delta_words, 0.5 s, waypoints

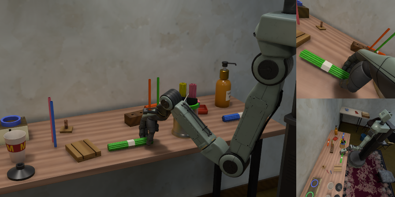R -7 791 1559, -16 98 -7, -35 1 94, 29, tips 20 31 148, 30 80 150, 8 80 150, -13 46 71. Camera 814, 0 36 93, 100 0 0

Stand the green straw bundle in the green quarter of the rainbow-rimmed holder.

R right 48 up 159 away 38 tipaway 25 ccw 4 tipright 21 close 15t501516496i499491498m500492497r500500500
